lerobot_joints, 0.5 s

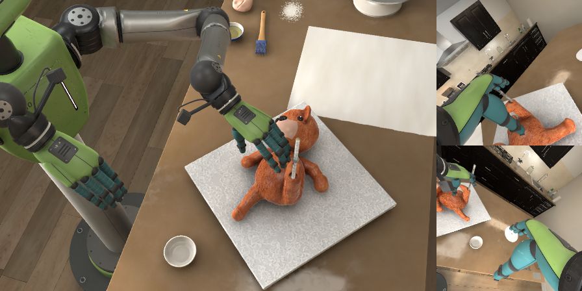R joints 137 43 -92 111 99 -89 64, 444 -128 421, 0 0 -100, 100 8 0, 96, tips 15 -12 123, 21 106 124, 4 106 125, -13 107 122, -28 104 102. L joints 78 43 -59 106 44 -75 48, 641 153 263, 34 -5 -94, -93 15 -34, 96, tips 15 12 123, 21 -105 125, 4 -106 125, -12 -106 122, -28 -104 102. Camera 917 -314 1183, -35 41 -84, 83 55 -8
{"right_j1.pos": 136.7, "right_j2.pos": 43.1, "right_j3.pos": -92.2, "right_j4.pos": 111.2, "right_j5.pos": 99.4, "right_j6.pos": -89.0, "right_j7.pos": 64.3, "right_grip.pos": 100, "right_thumb_x.pos": 14.9, "right_thumb_y.pos": -12.0, "right_thumb_z.pos": 123.1, "right_index_x.pos": 21.1, "right_index_y.pos": 105.6, "right_index_z.pos": 124.2, "right_middle_x.pos": 3.9, "right_middle_y.pos": 106.3, "right_middle_z.pos": 125.3, "right_ring_x.pos": -12.5, "right_ring_y.pos": 106.7, "right_ring_z.pos": 121.6, "right_little_x.pos": -28.1, "right_little_y.pos": 104.3, "right_little_z.pos": 102.2, "left_j1.pos": 77.7, "left_j2.pos": 42.6, "left_j3.pos": -59.4, "left_j4.pos": 106.4, "left_j5.pos": 44.4, "left_j6.pos": -74.9, "left_j7.pos": 47.7, "left_grip.pos": 100, "left_thumb_x.pos": 15.1, "left_thumb_y.pos": 12.2, "left_thumb_z.pos": 123.0, "left_index_x.pos": 21.3, "left_index_y.pos": -104.7, "left_index_z.pos": 124.6, "left_middle_x.pos": 4.1, "left_middle_y.pos": -106.2, "left_middle_z.pos": 125.1, "left_ring_x.pos": -12.5, "left_ring_y.pos": -106.4, "left_ring_z.pos": 121.5, "left_little_x.pos": -28.1, "left_little_y.pos": -104.4, "left_little_z.pos": 102.2}

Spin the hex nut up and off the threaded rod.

{"right_j1.pos": 136.7, "right_j2.pos": 43.2, "right_j3.pos": -92.2, "right_j4.pos": 111.2, "right_j5.pos": 99.4, "right_j6.pos": -89.0, "right_j7.pos": 64.3, "right_grip.pos": 100, "right_thumb_x.pos": 14.9, "right_thumb_y.pos": -12.0, "right_thumb_z.pos": 123.1, "right_index_x.pos": 21.1, "right_index_y.pos": 105.6, "right_index_z.pos": 124.3, "right_middle_x.pos": 3.9, "right_middle_y.pos": 106.3, "right_middle_z.pos": 125.3, "right_ring_x.pos": -12.6, "right_ring_y.pos": 106.7, "right_ring_z.pos": 121.6, "right_little_x.pos": -28.2, "right_little_y.pos": 104.3, "right_little_z.pos": 102.2, "left_j1.pos": 77.0, "left_j2.pos": 49.5, "left_j3.pos": -58.2, "left_j4.pos": 103.5, "left_j5.pos": 49.8, "left_j6.pos": -68.8, "left_j7.pos": 40.7, "left_grip.pos": 100, "left_thumb_x.pos": 15.0, "left_thumb_y.pos": 11.9, "left_thumb_z.pos": 123.1, "left_index_x.pos": 21.2, "left_index_y.pos": -105.5, "left_index_z.pos": 123.9, "left_middle_x.pos": 3.8, "left_middle_y.pos": -106.8, "left_middle_z.pos": 125.0, "left_ring_x.pos": -12.6, "left_ring_y.pos": -106.9, "left_ring_z.pos": 121.5, "left_little_x.pos": -28.2, "left_little_y.pos": -104.3, "left_little_z.pos": 102.2}
